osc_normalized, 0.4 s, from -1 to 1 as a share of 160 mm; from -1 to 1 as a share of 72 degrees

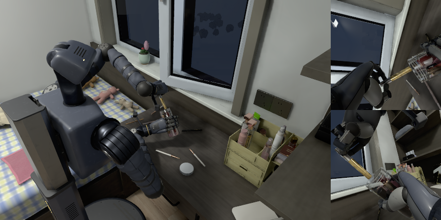R 516 -74 131, 96 -11 -27, 11 -74 67, 36, tips 15 21 125, 21 81 127, 4 63 125, -12 75 121, -27 82 109. L 526 35 241, 35 57 -74, -93 32 -19, 2, tips 17 -34 106, 18 -57 108, 7 -45 62, -10 -43 56, -22 -42 51. Base. Camera -226 -704 880, 60 55 -57, 68 -74 0

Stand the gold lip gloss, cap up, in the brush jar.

[0.000, 0.000, 0.000, 0.000, 0.000, 0.000, 0.58, 0.000, 0.000, 0.000, 0.000, 0.000, 0.000, 0.000, 0.000, 0.000, 0.000, -0.046, -0.008, 0.000, 0.000, 0.000, -0.011, -0.095, -0.106, 0.000, 0.000, 0.000, 1.00, 0.000, 0.000, 0.000, 0.000, 0.000, 0.000, 0.000, 0.000, 0.000, 0.000, 0.000, 0.000, 0.000, 0.000, 0.000, 0.000, 0.000, 0.000]
